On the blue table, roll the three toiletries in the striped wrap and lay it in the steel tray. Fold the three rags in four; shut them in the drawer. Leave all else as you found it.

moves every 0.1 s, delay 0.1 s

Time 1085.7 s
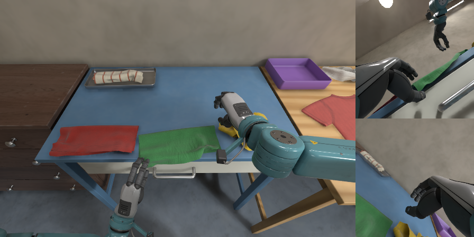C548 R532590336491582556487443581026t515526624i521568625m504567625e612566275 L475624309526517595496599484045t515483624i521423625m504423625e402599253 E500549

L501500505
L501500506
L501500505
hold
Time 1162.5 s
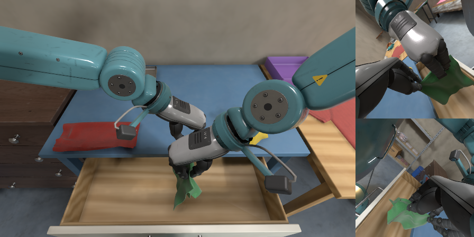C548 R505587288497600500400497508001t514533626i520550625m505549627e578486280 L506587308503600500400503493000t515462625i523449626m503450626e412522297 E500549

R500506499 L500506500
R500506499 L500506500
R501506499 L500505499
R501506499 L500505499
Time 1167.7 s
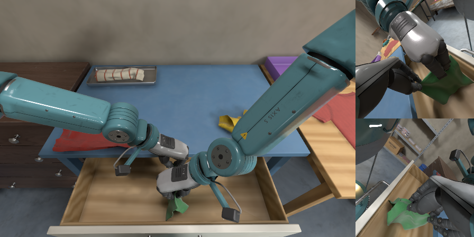C548 R496616286497600500400497508001t514533626i520550625m505549627e563510298 L498616306503600500400503493000t515462625i523449626m503450626e408536298 E500549

R495502500e497504502 L494501500e496497498
R495502499e496503501 L494501500e496498498
R494502500e496503501 L494502500e496500498
R494501500e496503501 L495502501e496500498
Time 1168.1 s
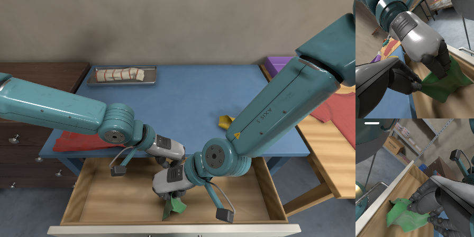C548 R494617286497600500400497508001t514533626i520550625m505549627e562512299 L496616306503600500400503493000t515462625i523449626m503450626e407536297 E500549

R495502500e496503501 L495502500e496500498
R495502500e496503501 L494502500e496499498
R494502500e495503501 L494502500
R494502500e495503501 L495502500
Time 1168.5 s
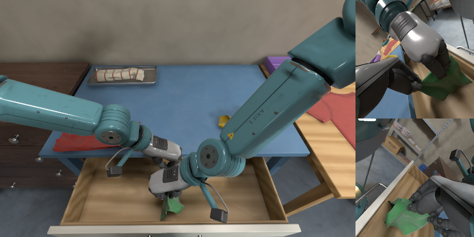C548 R492617286497600500400497508001t514533626i520550625m505549627e560514300 L493617306503600500400503493000t515462625i523449626m503450626e405536296 E500549

R495501500e497504501 L495502500
R495501500e495503500 L494501500
R494501500 L494501501
R494502499 L494501500
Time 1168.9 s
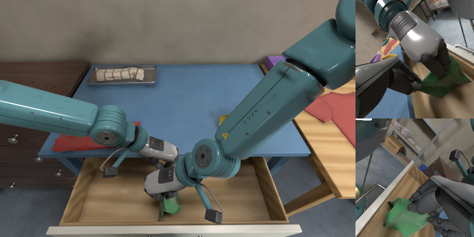C548 R489618286497600500400497508001t514533626i520550625m505549627e558515300 L491618306503600500400503493000t515462625i523449626m503450626e403536295 E500549

R495503500 L494504499
R495502501 L495502501
R494501500 L495501500
R494501499 L494501500
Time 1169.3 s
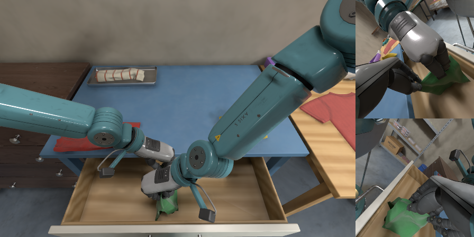C548 R487620286497600500400497508001t514533626i520550625m505549627e556516300 L488620306503600500400503493000t515462625i523449626m503450626e402537294 E500549

R494502500e499506502 L494502500
R495502500e500506502 L495502500
R495502500e497505501 L495502501
R494501500e495502500 L494501500
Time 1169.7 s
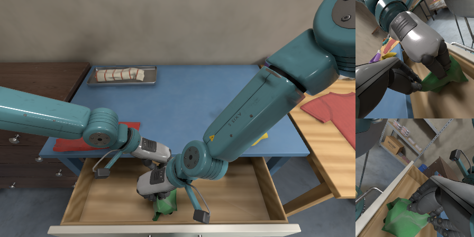C548 R485620286497600500400497508001t514533626i520550625m505549627e554517300 L486620306503600500400503493000t515462625i523449626m503450626e400537293 E500549

R494501500 L494502500
R495501500 L494502500
R495502500 L495502500
R495502500 L495502500
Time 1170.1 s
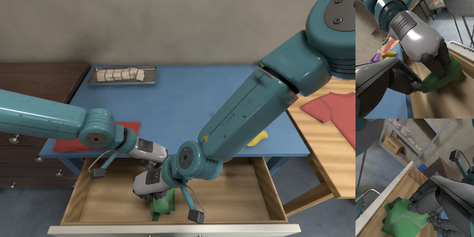C548 R482620286497600500400497508001t514533626i520550625m505549627e552518301 L484620306503600500400503493000t515462625i523449626m503450626e398537292 E500549

R494502500 L494502500
L495501500
R498501499
hold
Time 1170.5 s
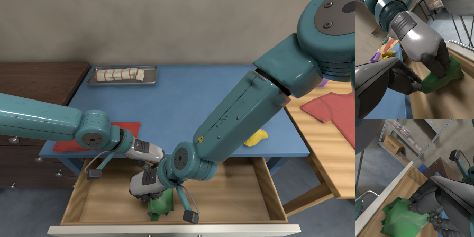C548 R480621286497600500400497508001t514533626i520550625m505549627e550519301 L481621306503600500400503493000t515462625i523449626m503450626e396537291 E500549

R500500500
hold
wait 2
R496502500e502506502 L496503500
R491506500e496511502 L492506500
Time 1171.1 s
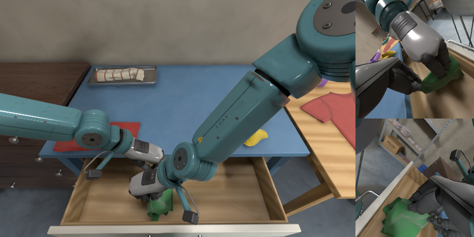C548 R480621286497600500400497508001t514533626i520550625m505549627e550519301 L481621306503600500400503493000t515462625i523449626m503450626e396537291 E500549

R486510500e491514502 L486510501
R483512500e490517502 L482512501
R481513500 L481513500
R481513500501500501500 L481514500
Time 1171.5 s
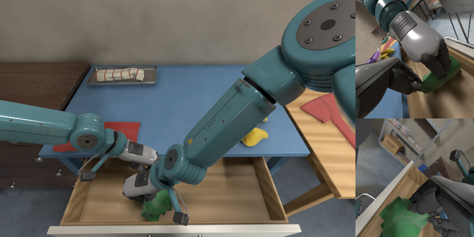C548 R475624286497600500400497508001t514533626i520550625m505549627e547525301 L476624306503600500400503493000t515462625i523449626m503450626e393539288 E500549

R480513500e489520500 L480514500
R481513500e491521500 L481514500
R482513500e488519498 L482513500
R482512500e490518498 L482512500
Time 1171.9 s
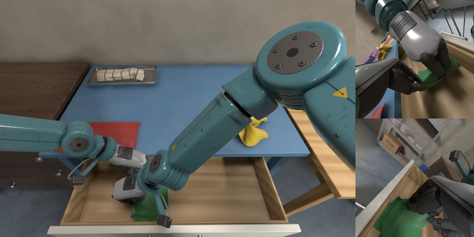C548 R466630286496600501400496508001t514533626i520550625m505549627e542533301 L468630306503600500400503493000t515462625i523449626m503450626e387544283 E500549

R482510500e490517497 L482510500
R483510500e490516497 L483510500
R484510500e490515496 L484510500m501506497
R484510500e490516496 L484510500
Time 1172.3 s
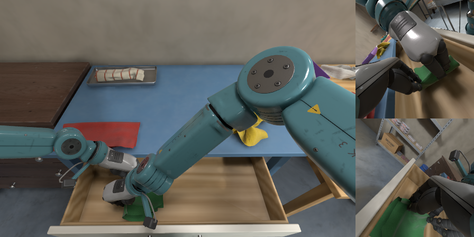C548 R459635286496600501400496508001t514533626i520550625m505549627e537540300 L460635306503600500400503493000t515462625i523449626m503450626e383547279 E500549

R484509500e490515495 L483510501
R484510500e490515495 L483511500
R483510500e489515494 L484510500
R483510500e489515493 L484510500
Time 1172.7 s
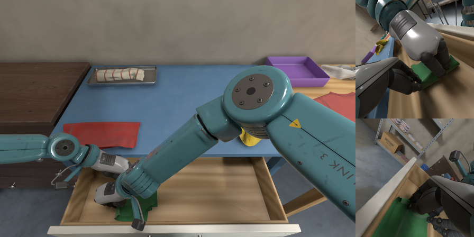C548 R452639287496600501400496508001t514533626i520550625m505549627e532546298 L453639306503600500400503493000t515462625i523449626m503450626e380550274 E500549

R484509500e489514492 L483510501
R484510500e489514492 L484510500
R487509500e491512493 L487508500
R491506500e494509495 L490506500
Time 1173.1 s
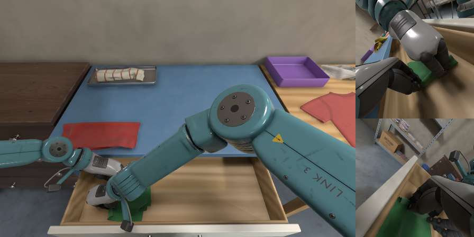C548 R445644287496600501400496508001t514533626i520550625m505549627e527552295 L447644307504600500400504493000t515462625i523449626m503451626e378553271 E500549

R496502500e499505498
R498501500
hold
hold
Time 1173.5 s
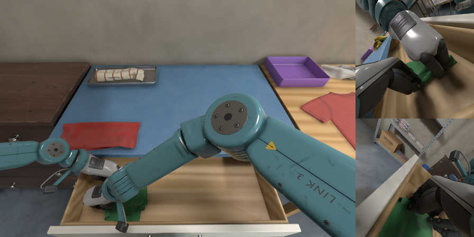C548 R442645287496600501400496508001t514533626i520550625m505549627e525554293 L444645307504600500400504493000t515462625i523449626m503451626e378554270 E500549

hold
Rt503518494i500491497m500494496 L499500500t501484494i498509496m501504497
R499500500t502509497i501501500m499503498e501503500 Lt500494497i498500499m501496499
Rt501499498i501513501m499514500e502504500 L498499500t500505499i499489500m500487500
R498499500t501494499i500516500m500516500 L498499500t500510500i499486500m500486500
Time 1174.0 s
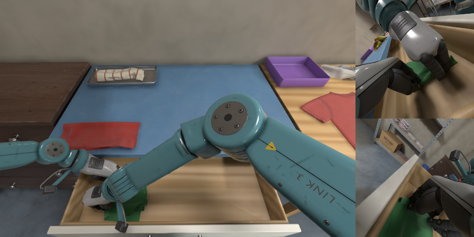C548 R442645287496600501400496508002t514535625i521552626m504552626e525555293 L444645306503600500400503493000t515462624i522447626m504448625e378554269 E500549

R498498500t501492500i500516500m500513499e502503500 L498499501t500512500i499487499m500487500
R498498500t500495500i500506499m500505499e502504500 L498499500t500507500i500494500m500494500
R498499501m500500499e502504500 L498499500t500502500m500498500
R498498500i500498500e502504500 L498498500m500501500
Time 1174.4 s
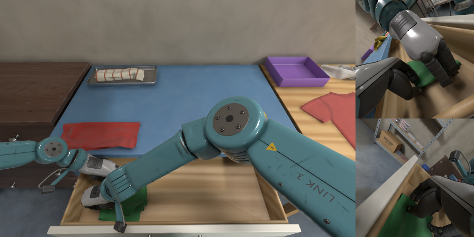C548 R441644287496600501400496508023t515528624i521567625m504566625e526556293 L443645307503600500400503493023t515472624i521434625m504434625e377553269 E500549

R498499500e502504500
R499499500e502504500 L499499500
Re502503500
hold
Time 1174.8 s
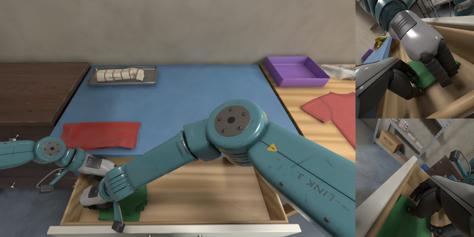C548 R441644287496600501400496508022t515528624i521566626m504565625e527558293 L442644307503600500400503493022t515472624i521434626m504435625e377553268 E500549

hold
hold
R499497500 L500496500
R499492500e504499502 L500492500
R499487500e507500504 L499487500
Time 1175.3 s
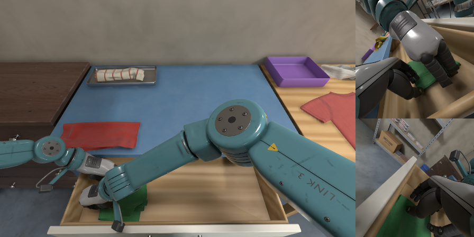C548 R440643287496600501400496508022t515528624i521565626m504565625e527558293 L442643307503600500400503493022t515472624i521434626m504435625e377553268 E500549

R500484500e509500504 L499484500
R500481500e509500504 L499482500
R500479499e510500504 L500479500
R502474500e513499506 L499473500500501499500
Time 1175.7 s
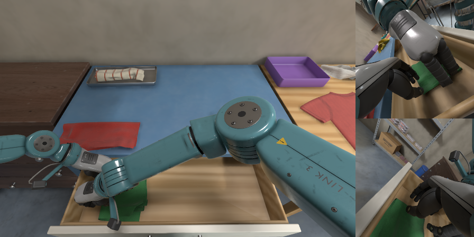C548 R440636287496600501400496508022t515528624i521565626m504565625e531558295 L442636307503600500400503493022t515472624i521434626m504435625e375549266 E500549

R505467501e516498507 L499466501
R507461501e518498507 L499461501
R508459501e517499506 L500459501
R508459501499499500500e515500505 L500459501
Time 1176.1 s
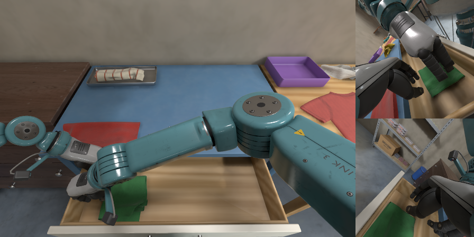C548 R443621287496600501400496508022t515528624i521565626m504565625e537557298 L441621307504600501400504494022t515472624i521434626m504435625e372544262 E500549

R508460503e513502503 L499460502
R509464507e512501503 L496464506
R512471514e513494504 L493470512
R515481524 L488481522
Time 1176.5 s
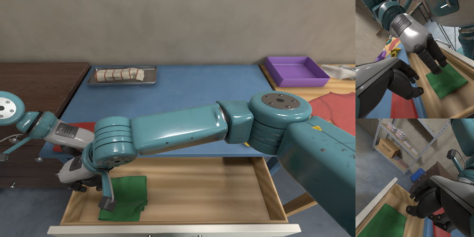C548 R446605289496600500400496507022t515528624i521565626m504565625e543557299 L440605309504600501400504494022t515472624i521434626m504435625e370538258 E500549

R517488532 L484488530
R519492536 L482493533
R519493538 L481493534
R519493538 L481493533
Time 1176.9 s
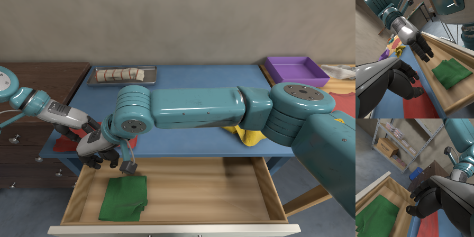C548 R454600302496600500400496507022t515528624i521565626m504565625e551554301 L434600321505600500400505494022t515472624i521434626m504435625e372537262 E500549

R519493538 L481493533
R519493537 L481493534e513497522
R518493536 L481494533e514496521
R516495530 L484494527
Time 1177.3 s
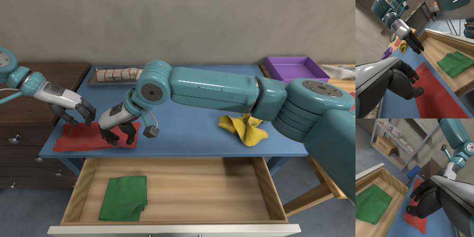C548 R462597318496600500400496507022t515528624i521565626m504565625e557553302 L426596335505600500400505494022t515472624i521434626m504435625e376537271 E500549

R511496521 L489496519
R506498510 L494498510
R502499504
hold
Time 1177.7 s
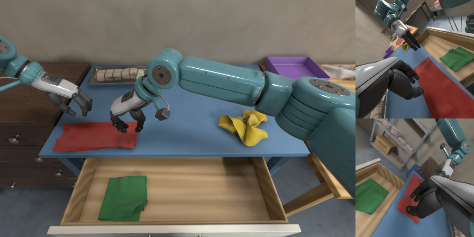C548 R466595326496600500400496507022t515528624i521565626m504565625e560552302 L422595342505600500400505494022t515472624i521434626m504435625e381537276 E500549

hold
B500501500
B499510500
B499525500
B499538500
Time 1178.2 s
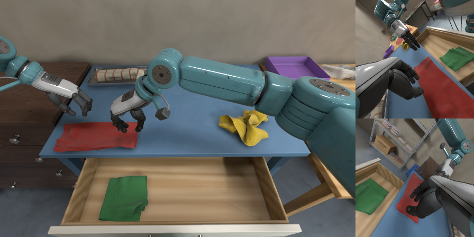C548 R466595326496600500400496507022t515528624i521565626m504565625e559552302 L421595342504600500400504494022t515472624i521434626m504435625e380536276 E500549

B499543500
B499539499
B500525499
hold
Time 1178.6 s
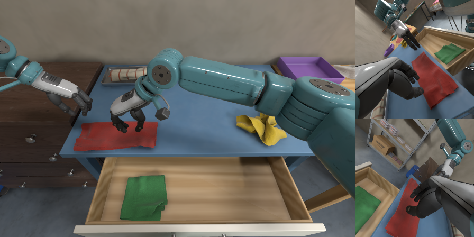C548 R467595326496600500400496507022t515528624i521565626m504565625e560552302 L422595342504600500400504494022t515472624i521434626m504435625e381536276 E500549

hold
hold
hold
hold
